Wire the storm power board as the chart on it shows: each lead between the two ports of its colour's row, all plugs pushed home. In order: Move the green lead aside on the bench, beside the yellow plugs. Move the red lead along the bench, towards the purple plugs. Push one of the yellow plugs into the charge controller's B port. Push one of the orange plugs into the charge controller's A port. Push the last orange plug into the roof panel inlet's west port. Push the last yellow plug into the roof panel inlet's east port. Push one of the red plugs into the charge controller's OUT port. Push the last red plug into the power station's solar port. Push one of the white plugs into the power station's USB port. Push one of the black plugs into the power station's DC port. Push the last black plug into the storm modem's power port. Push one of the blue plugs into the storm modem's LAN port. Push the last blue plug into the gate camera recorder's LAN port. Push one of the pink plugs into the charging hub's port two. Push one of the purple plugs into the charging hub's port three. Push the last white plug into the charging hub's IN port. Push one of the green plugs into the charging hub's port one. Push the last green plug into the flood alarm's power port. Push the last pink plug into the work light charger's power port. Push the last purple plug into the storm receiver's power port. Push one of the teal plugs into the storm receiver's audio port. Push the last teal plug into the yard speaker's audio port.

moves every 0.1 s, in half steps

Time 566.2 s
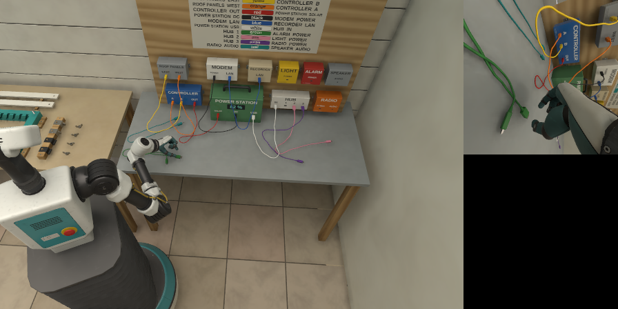C553 R427825500563577493515497599015t515525624i515569625m506544574r490540566l478539559e420802406

R496522499497500479500
R496522499497500479500
R496526499497500479500
R496530499497502479500
R496528499
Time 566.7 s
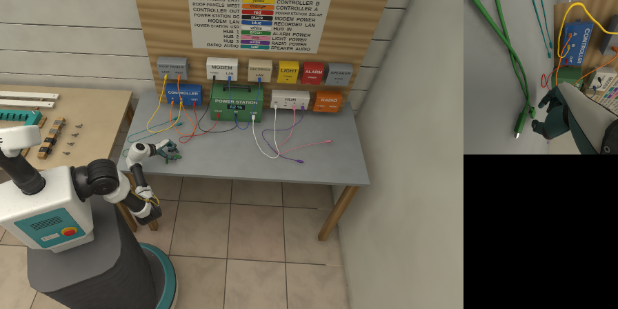C553 R427831500575566491515497599015t515525624i515569625m506544574r490540566l478539559e410806405

R496522499499500494500
R498510500
hold
Rt502500500
Rt502504500i500495500
hold
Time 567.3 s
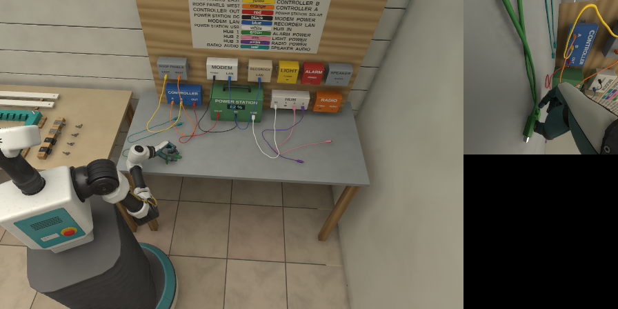C553 R427834500578562490515497599015t513526624i515568625m506544574r490540566l478539559e408806405

hold
Rt502504500i501494500
Ri501494500
Rt502504500i501493499
Rt502504500i501492499
